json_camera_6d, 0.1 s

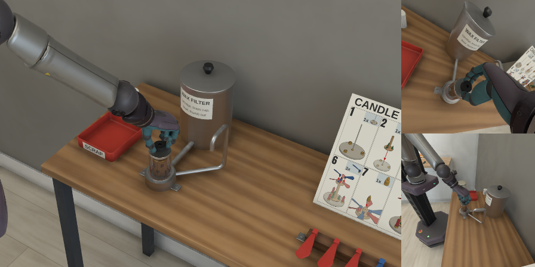R -106 30 1519, -3 78 63, 76 -39 52, 24, tips 15 28 124, 24 68 125, 6 67 125, -10 43 55, -22 42 51. Base. Camera 1133, 3 -76 -64
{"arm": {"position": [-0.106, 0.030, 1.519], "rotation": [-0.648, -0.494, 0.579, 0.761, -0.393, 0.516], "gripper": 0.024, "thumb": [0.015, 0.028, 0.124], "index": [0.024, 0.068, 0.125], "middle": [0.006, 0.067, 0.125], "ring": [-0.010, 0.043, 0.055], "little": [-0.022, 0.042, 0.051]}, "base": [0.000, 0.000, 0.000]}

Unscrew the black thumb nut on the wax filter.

{"arm": {"position": [-0.105, 0.029, 1.518], "rotation": [-0.920, -0.272, 0.284, 0.392, -0.581, 0.714], "gripper": 0.009, "thumb": [0.015, 0.038, 0.122], "index": [0.023, 0.061, 0.124], "middle": [0.006, 0.061, 0.123], "ring": [-0.010, 0.044, 0.055], "little": [-0.021, 0.042, 0.051]}, "base": [0.000, 0.000, 0.000]}
